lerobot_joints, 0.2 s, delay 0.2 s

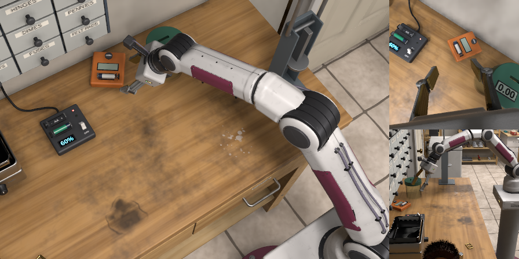R joints -18 40 69 3 38 -29, 740 250 149, 50 20 -84, 66 -72 22, 80. Camera 73 590 1319, 33 -30 -89, -56 -83 8
{"j1.pos": -18.5, "j2.pos": 39.7, "j3.pos": 69.1, "j4.pos": 3.1, "j5.pos": 38.4, "j6.pos": -29.1, "grip.pos": 56}

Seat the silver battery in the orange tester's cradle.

{"done": true}
